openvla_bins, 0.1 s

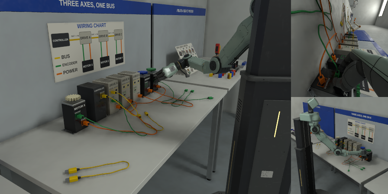R 87 -121 1670, -71 41 57, -52 24 -82, 14, tips 22 33 148, 21 80 150, 9 53 79, -13 51 71. Base. Camera 521, 0 -95 -32

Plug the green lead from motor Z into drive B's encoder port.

130 128 127 128 128 128 38 128 128 128 127 129 128 128 129 129 128 128 129 128 128 128
